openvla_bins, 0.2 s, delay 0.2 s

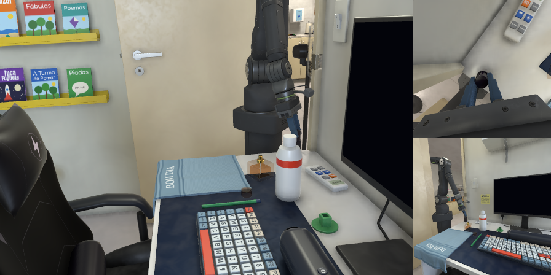R 315 -17 1134, 31 94 16, -53 31 -79, 25. Camera 464, -5 -94 -33

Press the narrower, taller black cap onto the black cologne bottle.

128 128 128 128 128 128 116
